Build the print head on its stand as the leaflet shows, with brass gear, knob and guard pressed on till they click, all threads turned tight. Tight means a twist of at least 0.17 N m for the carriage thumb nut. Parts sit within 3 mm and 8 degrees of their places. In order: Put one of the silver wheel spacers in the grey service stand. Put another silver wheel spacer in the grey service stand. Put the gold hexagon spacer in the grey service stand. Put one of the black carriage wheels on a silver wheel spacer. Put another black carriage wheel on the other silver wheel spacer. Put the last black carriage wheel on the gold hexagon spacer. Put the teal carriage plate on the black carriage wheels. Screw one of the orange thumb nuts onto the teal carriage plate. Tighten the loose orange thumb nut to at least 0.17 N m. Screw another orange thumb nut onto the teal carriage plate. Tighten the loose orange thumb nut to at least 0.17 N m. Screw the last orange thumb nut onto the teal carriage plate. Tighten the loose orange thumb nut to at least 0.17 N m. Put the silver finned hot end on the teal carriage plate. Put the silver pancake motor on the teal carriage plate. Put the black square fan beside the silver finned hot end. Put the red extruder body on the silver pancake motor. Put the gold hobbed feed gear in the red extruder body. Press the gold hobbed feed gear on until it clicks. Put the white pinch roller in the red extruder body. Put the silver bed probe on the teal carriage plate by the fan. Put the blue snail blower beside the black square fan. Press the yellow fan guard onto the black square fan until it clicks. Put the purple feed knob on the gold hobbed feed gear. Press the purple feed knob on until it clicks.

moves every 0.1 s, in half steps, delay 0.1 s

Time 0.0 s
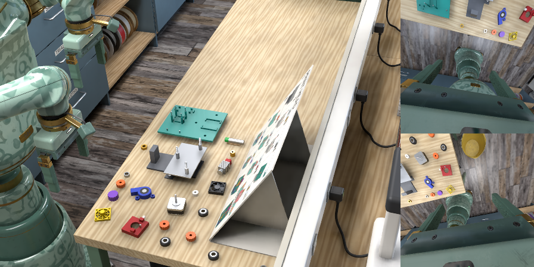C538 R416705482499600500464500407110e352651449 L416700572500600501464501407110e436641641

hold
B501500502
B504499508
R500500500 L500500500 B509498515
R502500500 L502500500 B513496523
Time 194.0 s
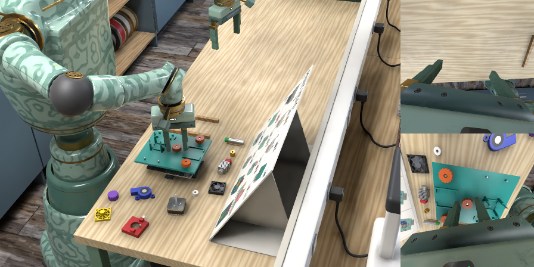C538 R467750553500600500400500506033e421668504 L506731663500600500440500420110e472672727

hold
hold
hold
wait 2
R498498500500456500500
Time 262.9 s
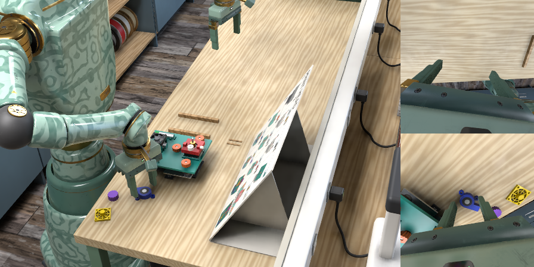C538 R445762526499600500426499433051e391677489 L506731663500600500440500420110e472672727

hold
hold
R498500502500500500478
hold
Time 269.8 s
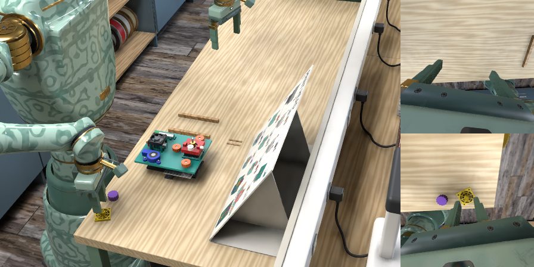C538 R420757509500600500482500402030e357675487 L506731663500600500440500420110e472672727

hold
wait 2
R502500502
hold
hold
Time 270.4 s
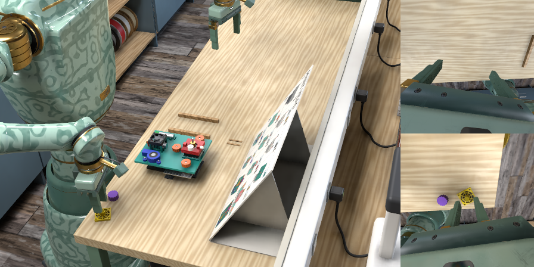C538 R420757509499600500482500402030e357675487 L506731663500600500440500420110e472672727

hold
R498516500
R498532500
R500534500
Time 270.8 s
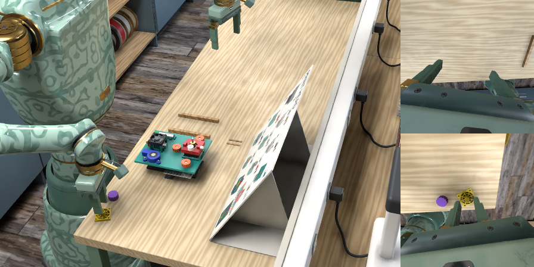C538 R420760509499600500482500402030e358675487 L506731663500600500440500420110e472672727

R500524498
R500512500
hold
hold
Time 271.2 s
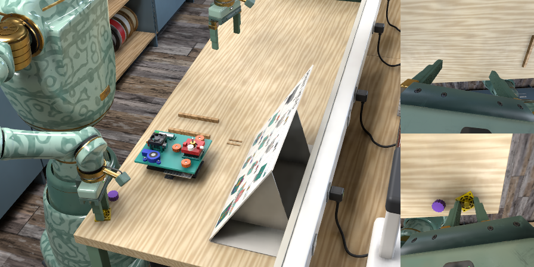C538 R420764509499600500482500402030e360676487 L506731663500600500440500420110e472672727

R498500500500500500477
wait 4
R500498500500500500495
hold
hold
hold
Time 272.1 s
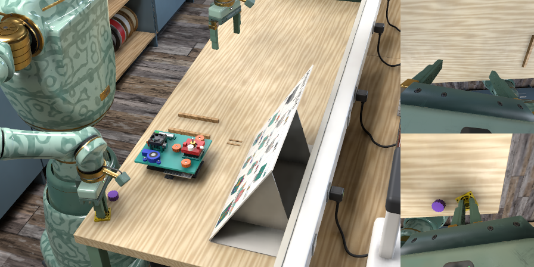C538 R420764509499600500482500402011e360676487 L506731663500600500440500420110e472672727

R505482509500502500500
R514464522500504500500
R529456542500508500500
R541458559500512500500e559490495
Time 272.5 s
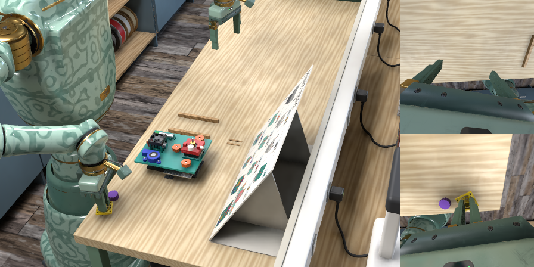C538 R423758513500600500479500402011e362676486 L506731663500600500440500420110e472672727

R550458570500516500500
R553456575500518500500
R553456577502522500500
R553454577502524500500
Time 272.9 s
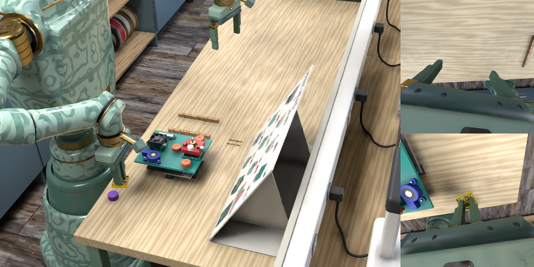C538 R434748529499600500465499406011e380673486 L506731663500600500440500420110e472671727

R553456575500522500500
R553456575500522500500
R553456577502522500500
R553458575502520500500
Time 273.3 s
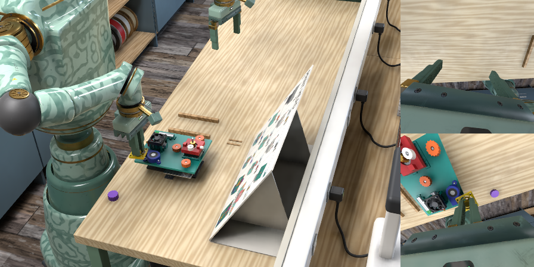C538 R446739545499600499450499413011e401667492 L506731663500600500440500420110e472671727

R548470568500514498500
R539486557500510498500
R524510533
R509526511
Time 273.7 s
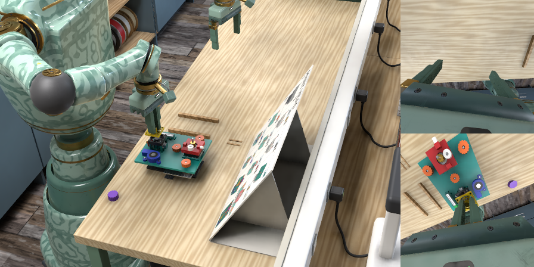C538 R455736557499600499443499418011e415664500 L506731663500600500440500420110e472671727

R500522502
R498508500
hold
hold
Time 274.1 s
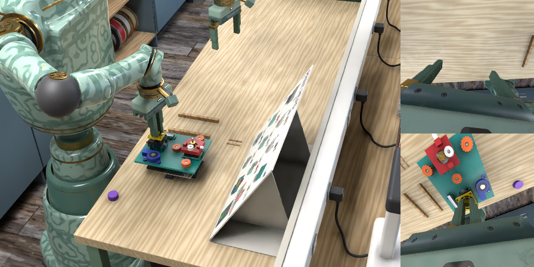C538 R455739557499600500444499417011e415666500 L506731663500600500440500420110e472671727

R498500500500502500500
R498502500
R498504500
R498504500
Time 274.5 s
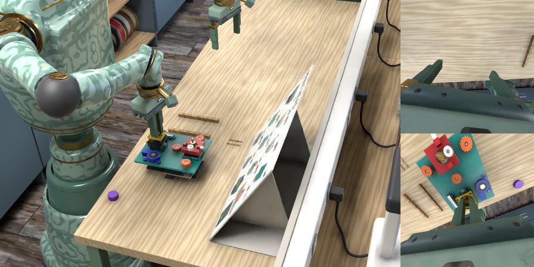C538 R455740557499600500443499418011e415666500 L506731663500600500440500420110e472671727

R498506500
R500506500
R500504500
hold
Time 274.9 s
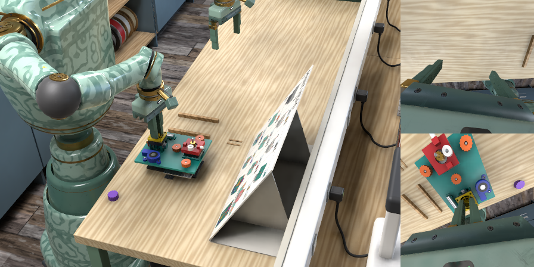C538 R455741557499600500443499418011e415667500 L506731663500600500440500420110e472671727

hold
R498500500
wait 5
R498506500
R498512500
R498518500
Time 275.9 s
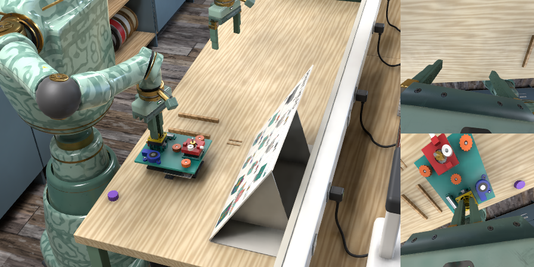C538 R454741557500600499443499418011e415667500 L506731663500600500440500420110e472671727

R498524498
R498528498
R496528498
R496530498
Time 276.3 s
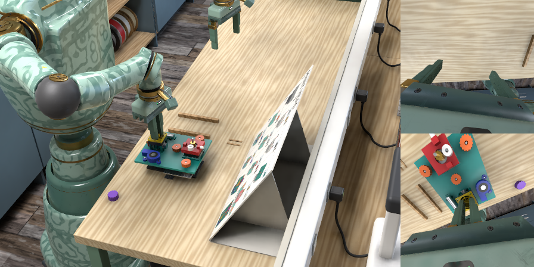C538 R455742557500600499443500418011e415668500 L505731664500600500440500420110e472671727

R496528498
R496516498
R496504498
R496502498
hold
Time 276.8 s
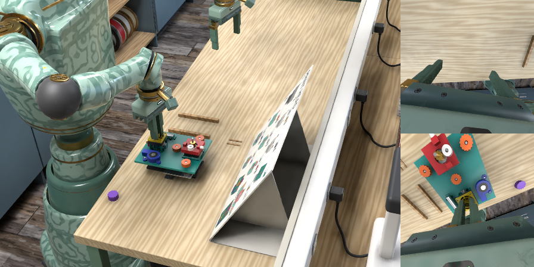C538 R455742557500600500443500418011e415667500 L506731663500600500440500420110e472672727

hold
hold
R498500500500500500500
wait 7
R498500500500500500510
R498500500500500500508
